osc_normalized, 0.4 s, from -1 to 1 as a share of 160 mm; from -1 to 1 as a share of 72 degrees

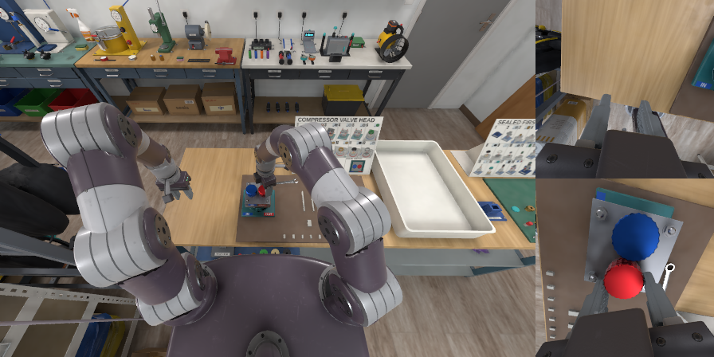R 462 10 146, -1 0 -100, 92 39 -1, 49. L 388 320 216, 2 0 -100, 4 -100 0, 37. Base. Head 0 55. Camera 15 2 861, 57 0 -82, 0 -100 0

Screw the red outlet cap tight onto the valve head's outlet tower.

[-0.032, -0.003, 0.000, -0.002, 0.004, -0.505, 0.15, 0.000, 0.000, 0.000, 0.000, 0.000, 0.000, 0.20, 0.000, 0.000, 0.000, 0.000, 0.000]
